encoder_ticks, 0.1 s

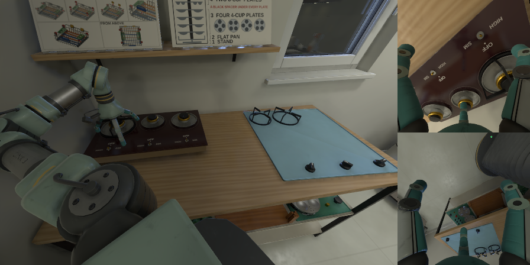R joints 122 64 -88 120 -115 140 97, 346 -319 303, 0 0 -100, 0 100 0, 142, tips 0 -82 147, 71 41 147, -71 41 147. L joints 97 121 -83 101 -139 131 73, 123 667 151, 0 0 -100, -78 63 0, 142, tips 0 95 138, 83 -48 138, -84 -49 137. Torso joints 374. Base. Head 50 40. Camera 76 66 558, 49 59 -65, 77 -64 0
3439,2781,1042,3418,741,3635,3156,142,0,-82,147,71,41,147,-71,41,147,3156,3425,1106,3202,467,3538,2881,142,0,95,138,83,-48,138,-84,-49,137,374,0,0,2048,2622,2504

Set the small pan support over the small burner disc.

3439,2781,1042,3418,741,3635,3156,142,0,-82,147,71,41,147,-71,41,147,3159,3430,1105,3220,471,3543,2892,142,0,86,144,79,-46,141,-74,-43,144,374,0,0,2048,2622,2504
